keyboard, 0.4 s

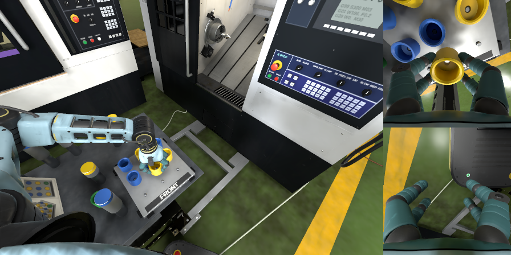R 234 1000 -114, 0 100 0, -96 0 30, 63, tips 19 -40 131, 19 40 131, -19 40 131, -19 -40 131. L -146 577 295, 0 100 -2, 98 1 19, 35, tips 19 25 130, 19 -26 131, -19 -26 131, -19 26 131. Base. Head 17 49. Camera 1509, 0 75 66, 100 0 0

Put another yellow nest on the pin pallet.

L> d8 f32 s12 x15
